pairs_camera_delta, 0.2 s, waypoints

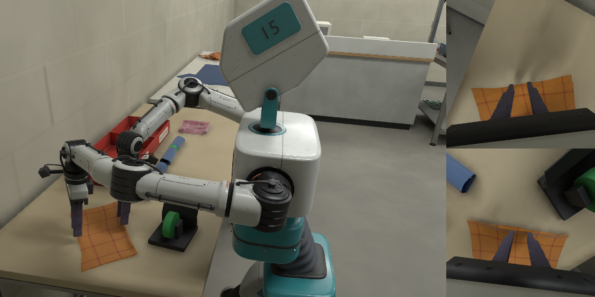R -323 220 1215, -17 92 36, 44 40 -80, 35. L -448 244 1158, -14 92 37, -44 -39 81, 34. Base. Camera 770, 5 -91 -42

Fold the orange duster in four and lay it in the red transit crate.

R: position x=-7 y=+7 z=+4 rotation rx=+0.0 ry=-0.2 rz=-0.7 | L: position x=-1 y=+2 z=+2 rotation rx=+0.0 ry=-0.9 rz=-0.4 | base forward=+0 left=+0 turn_left=+0.0
